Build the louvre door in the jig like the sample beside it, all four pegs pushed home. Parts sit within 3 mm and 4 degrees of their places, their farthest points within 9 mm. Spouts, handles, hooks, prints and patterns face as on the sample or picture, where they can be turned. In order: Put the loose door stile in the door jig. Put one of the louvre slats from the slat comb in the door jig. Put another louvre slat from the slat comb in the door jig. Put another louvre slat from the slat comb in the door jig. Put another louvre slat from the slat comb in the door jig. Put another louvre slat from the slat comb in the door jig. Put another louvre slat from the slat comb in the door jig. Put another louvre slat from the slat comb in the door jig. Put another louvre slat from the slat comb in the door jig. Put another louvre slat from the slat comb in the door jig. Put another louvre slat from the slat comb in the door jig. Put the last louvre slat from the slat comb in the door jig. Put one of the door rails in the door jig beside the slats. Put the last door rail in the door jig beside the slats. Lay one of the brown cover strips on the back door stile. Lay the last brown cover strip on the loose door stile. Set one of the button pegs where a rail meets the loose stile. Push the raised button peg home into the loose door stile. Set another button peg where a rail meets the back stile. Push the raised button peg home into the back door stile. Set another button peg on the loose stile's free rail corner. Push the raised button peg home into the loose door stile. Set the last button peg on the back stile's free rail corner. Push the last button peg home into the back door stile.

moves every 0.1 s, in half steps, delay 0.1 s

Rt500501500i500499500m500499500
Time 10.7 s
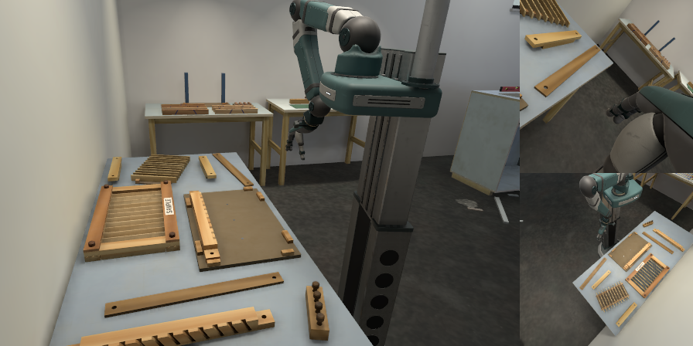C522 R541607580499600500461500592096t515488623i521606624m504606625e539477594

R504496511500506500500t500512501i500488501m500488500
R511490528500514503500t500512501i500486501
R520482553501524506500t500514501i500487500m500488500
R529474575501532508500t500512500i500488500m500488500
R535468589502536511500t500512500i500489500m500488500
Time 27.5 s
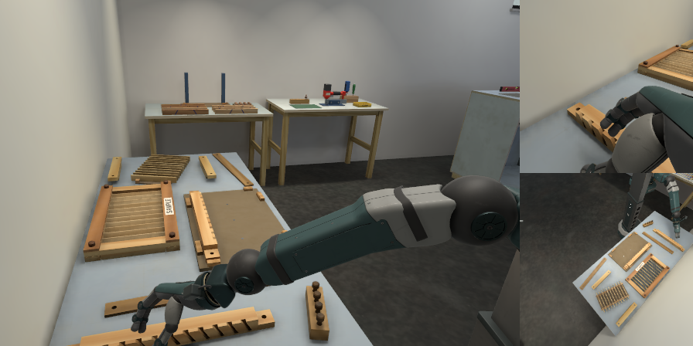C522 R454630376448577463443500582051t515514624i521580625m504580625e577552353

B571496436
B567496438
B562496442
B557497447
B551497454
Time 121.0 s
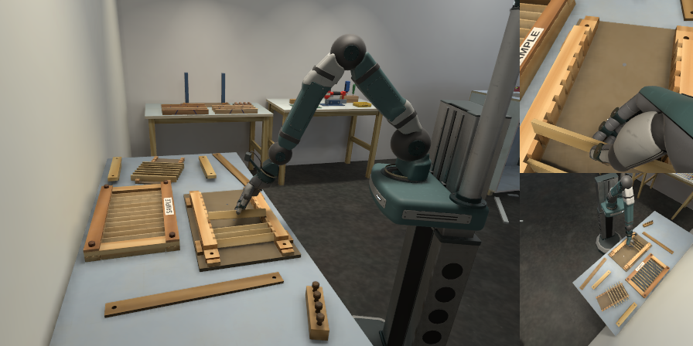C522 R489637505457569442482556580002t515538624i521555625m504556625e563508510

R501516488499496494500
R501520486499496494500
R502526484
R502526484498500499500
R503518490
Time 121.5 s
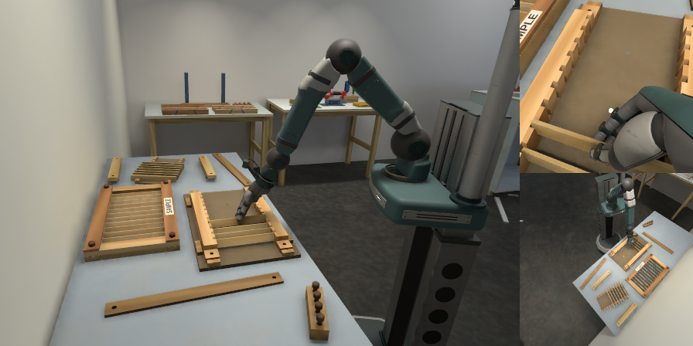C522 R489642501460570441482558580003t515538624i521555625m504556625e559512509

hold
hold
hold
Rt501503499i500497499m500499499
Rt501500500i500499500m500499500
Rt500498500i500502500m500502500
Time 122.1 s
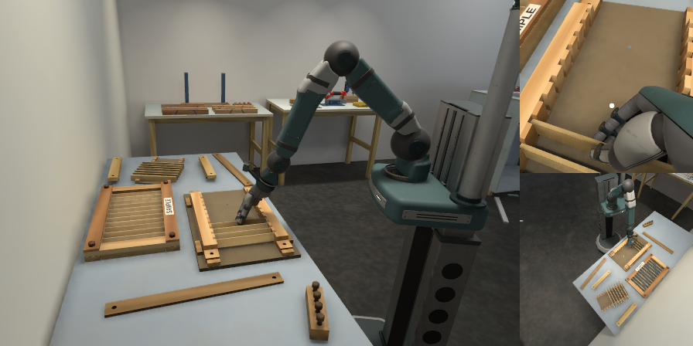C522 R490643501460570441482558580003t515537625i521555625m504556625e558512509

Rt500496500i500504500m500504500
Rt500496500i500504500m500505500
Ri500504500m500503500
Rm500501500
hold
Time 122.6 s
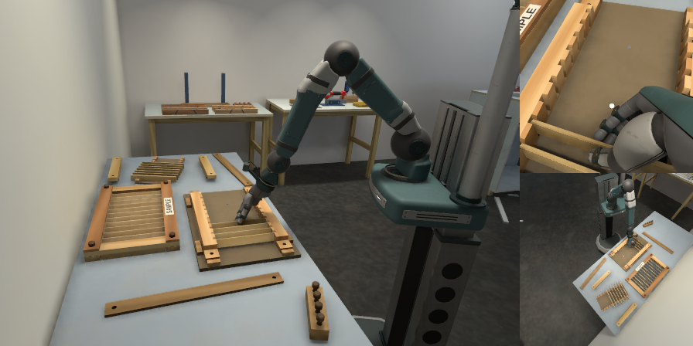C522 R490643501460570441482558580012t515533625i521560625m504560625e558512509

R499492504i500501500
R497476510
R495454516503500500500
R495432514
R479434524502500501500
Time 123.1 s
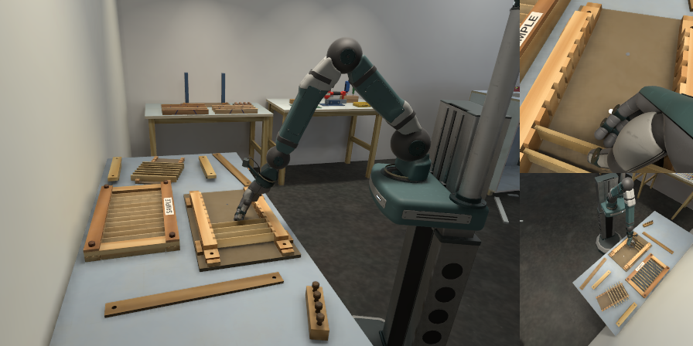C522 R489634504460570441482557580013t515533625i521561625m504560625e564507510

R454458548504504505500
R432486569504506508500
R422498579506506509500
R421500581507504510500
R422500584507504510500
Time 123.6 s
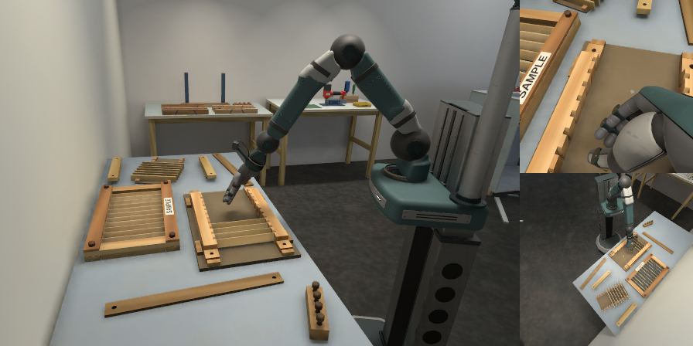C522 R475629518454570445482553583013t515533625i521561625m504560625e561510516

R422502584507504510500
R422502584508504509500
R422500584508502509500
R422500584508502509500
R422500584508502509500
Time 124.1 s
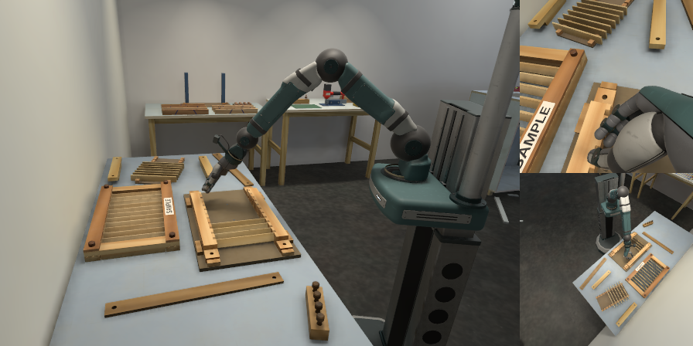C522 R454629538448570451480546587013t515533625i521561625m504560625e552522525

R422502584508502509500
R422502584510500510500
R422502584510500510500
R424500580508500509500
R429500574508500509500
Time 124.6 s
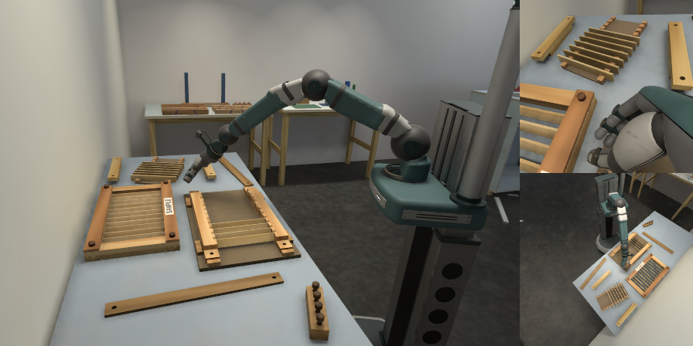C522 R432629561443570457477537590013t515533625i521561625m504560625e544541533

R443500562507500508500
R459500544506500505500
R477500523
R492500511
hold
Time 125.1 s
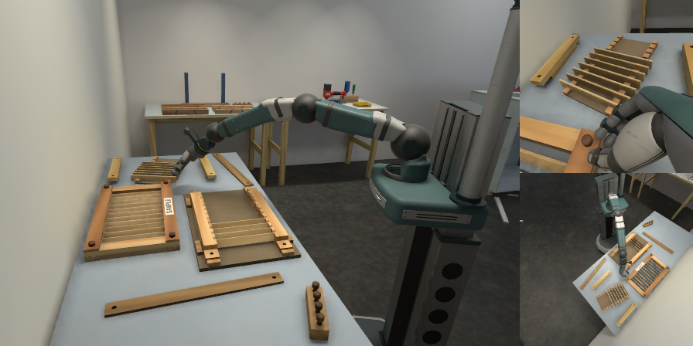C522 R422629571441570460476532591013t515533625i521561625m504560625e541555537

hold
hold
B503500498
B513500490
B528499479
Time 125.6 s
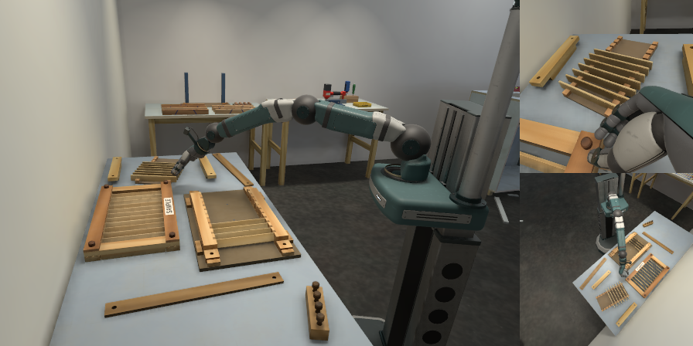C522 R422629572440569460476532592013t515533625i521561625m504560625e540555538

B542499468
R495506504 B553498460
R499502502 B560498455
B564497452
B563497454
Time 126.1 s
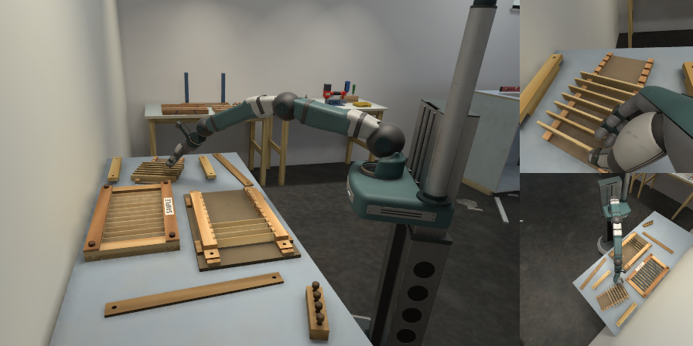C522 R406629606435569469490532594013t515533625i521561625m504560625e518555555

B558498457
B550498465
B538499472
B523499482
R502496497
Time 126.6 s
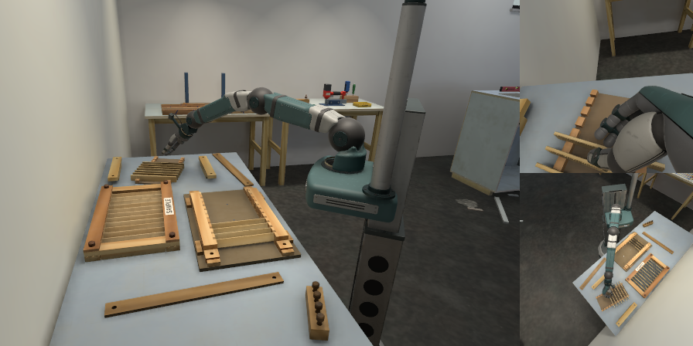C522 R396630635432570477501532595013t515533625i521561625m504560625e502555572

hold
hold
R500500500
hold
hold
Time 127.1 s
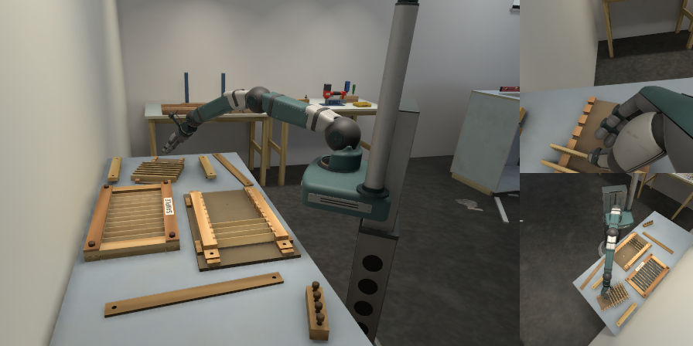C522 R396629636432569477501532595013t515533625i521561625m504560625e502555571

hold
hold
R496514499
R495526496
R494544495
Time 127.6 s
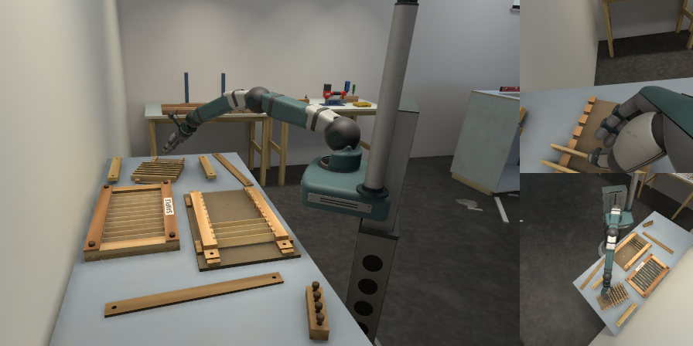C522 R396631635432569477501532595013t515533625i521561625m504560625e502558571

R492546497500498500500
R495544496
R497530498
R500514500
R500504500
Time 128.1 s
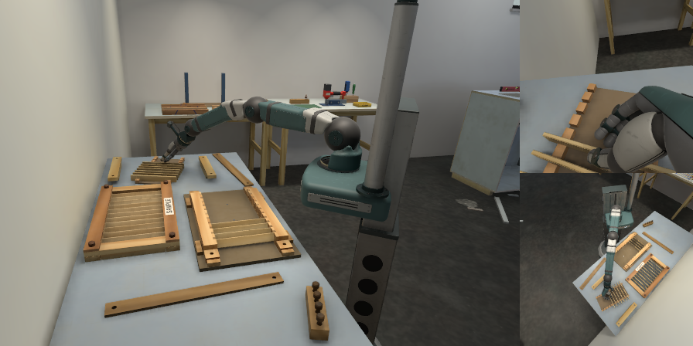C522 R395640635432570476500532595013t515533625i521561625m504560625e501565572

hold
hold
R502510501
R502522501
R502526501
R500520500
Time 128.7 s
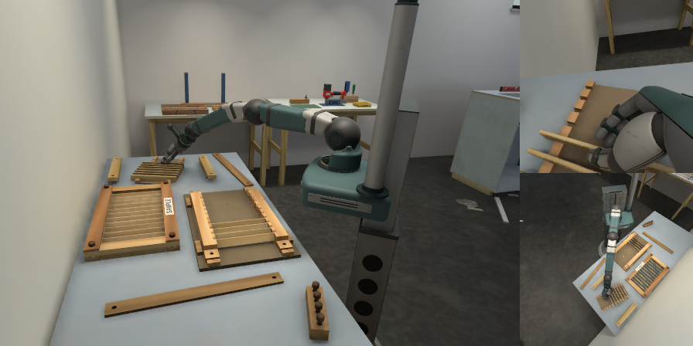C522 R395644635432570476500532595013t515533625i521561625m504560625e501568572

R501512498
hold
R500504500500500500500
Rm499501501
hold
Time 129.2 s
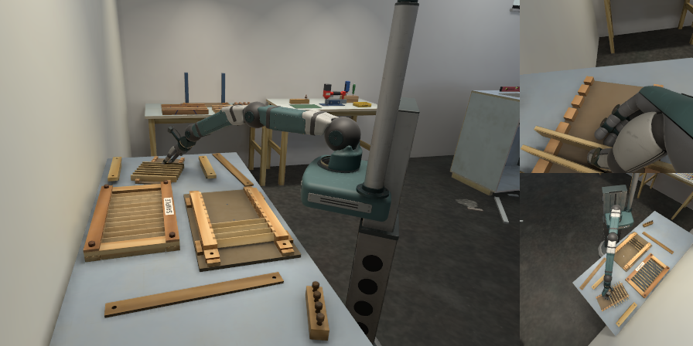C522 R395645635432569476500532595013t515533625i521561625m505559624e501569572

hold
Rt500506500i500495500m500497501
R501504498m500496501
Rt500506500i500494500m500496501
Rt500501499i500494500m500498500
Rt500503499
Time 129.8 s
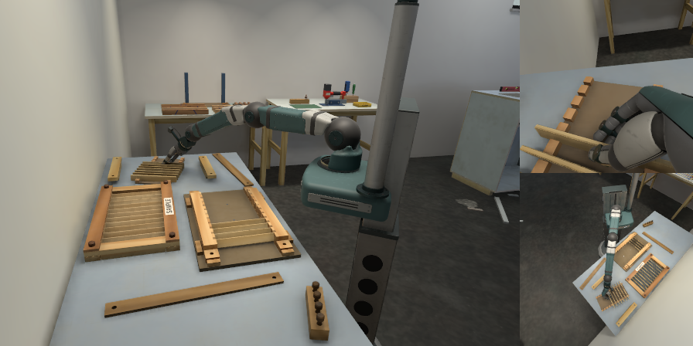C522 R395645635432569477500532595004t516536625i521555626m504556626e501569572

Rt500507498i499498499m500498499
Rt500512497i499497498m500497499
Rt501514496i499495497m500496498
R500496500t501512496
R499484502i500494497
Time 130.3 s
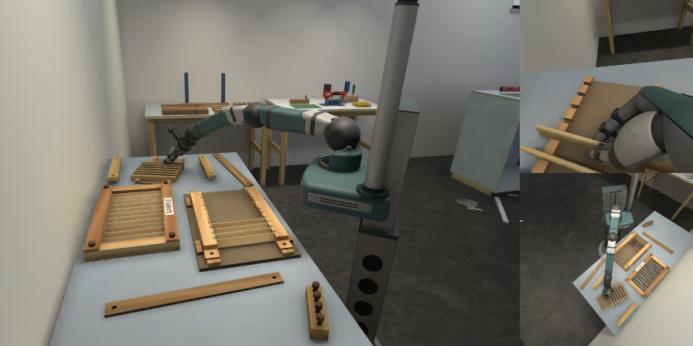C522 R395645635432569476500532595002t515538625i521554625m504556626e501569572

R500466503t501510497i500495498
R500442503t501508497
R506432495
R520434477497502500500i499495498
R539450455496502502500m500497499
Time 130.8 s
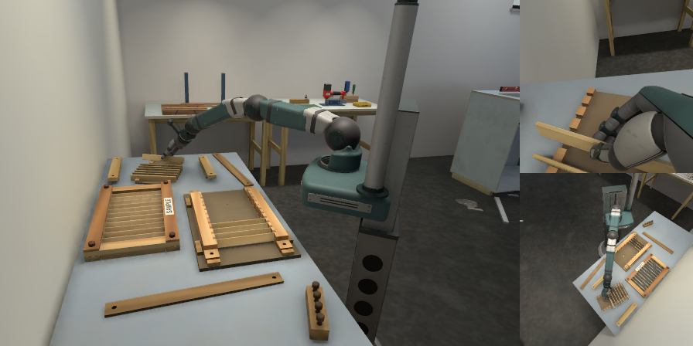C522 R397632634432569477501533595002t516538624i521555625m504555625e502555571

R559472432494504501500
R572492419493504500500t500509498i500494498
R575500414493504500500t500510497i500493497m500496498
R575502414493504500500
R575502414491504498500
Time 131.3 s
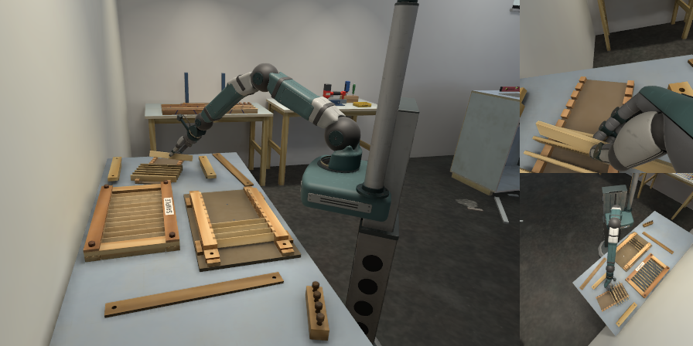C522 R412628617430567475503537593002t516539624i521555625m504555625e509528563

R575502414491502498500
R574502413493502500500
R574502413492502501500
R574502413490502500500
R574502413491502498500
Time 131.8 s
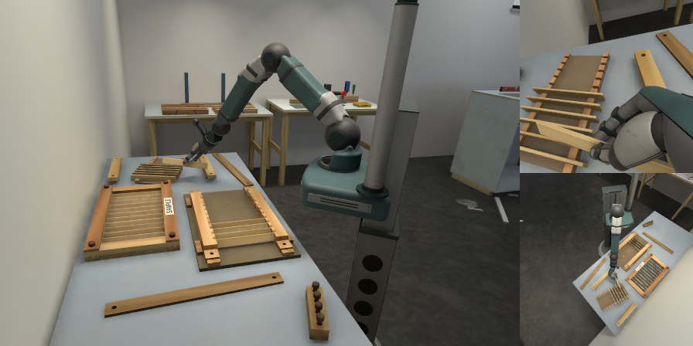C522 R432628595428564473505543590002t516539624i521555625m504555625e517513554

R574502413491500498500
R574502413493500500500
R572502412493500500500
R571500416493498500500
R565500421493498500500
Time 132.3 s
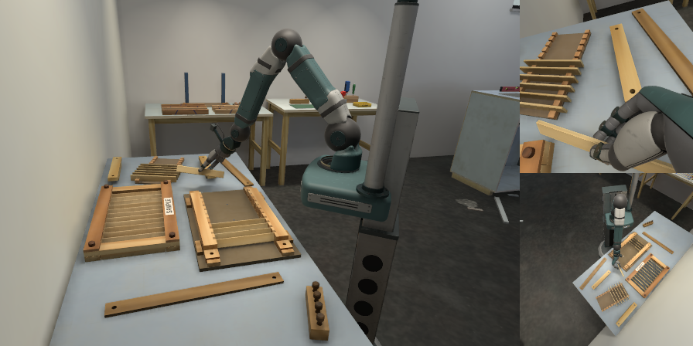C522 R453628572428562468505550587002t516539624i521555625m504555625e524503546

R554502436494498498500
R536502452496498499500
R519500472t500508497i499494498
R508500486498500499500t500507498i500495499
R501500496498500499500
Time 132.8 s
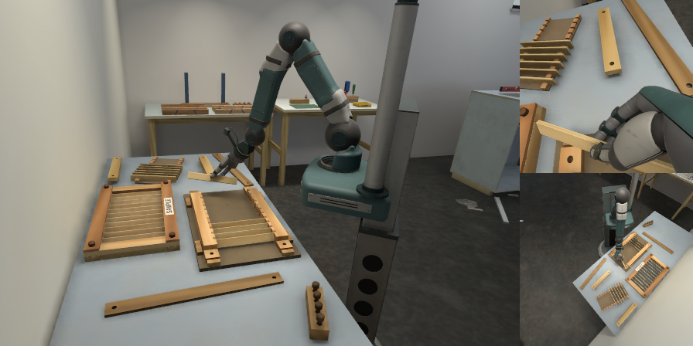C522 R462629561429561466504552585002t516539624i521555625m504555625e527500542

R498500499
hold
B498500503
B491500514
B480499531
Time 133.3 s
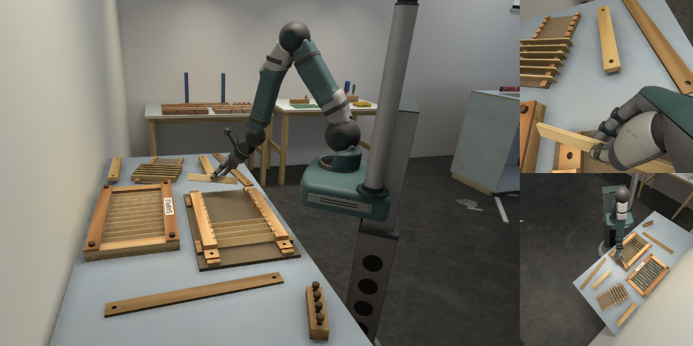C522 R462629558430562464503553585002t516538625i522555626m504555625e528500540

R502498497 B469499544
B461499550
R503498500 B457499557
R500500500 B456498563
B458499562
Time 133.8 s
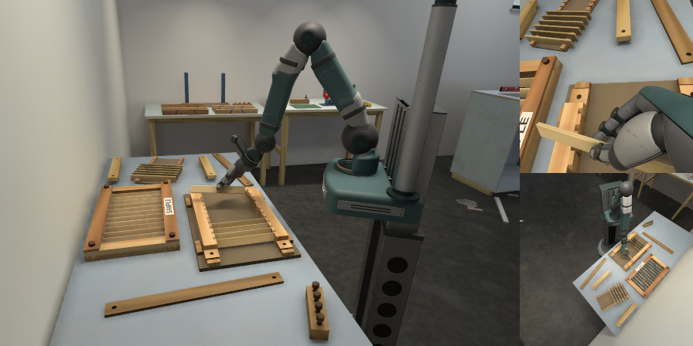C522 R473629530438561451487553584002t515538625i522555626m504555625e544500523

B463499553
B471500541
B481501527
R497500500
R498500503
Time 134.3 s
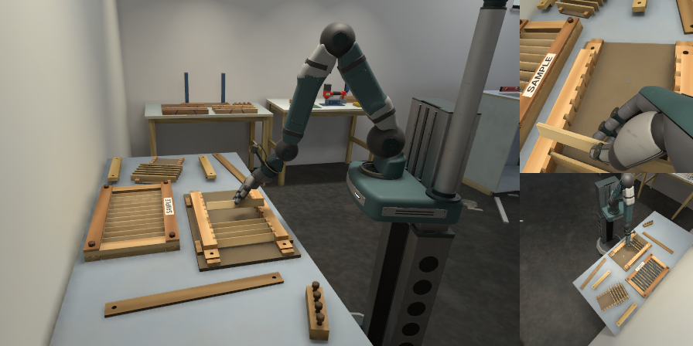C522 R488628509446561442474553581002t515538625i522555626m504555625e556500514

hold
hold
hold
R500500500
hold
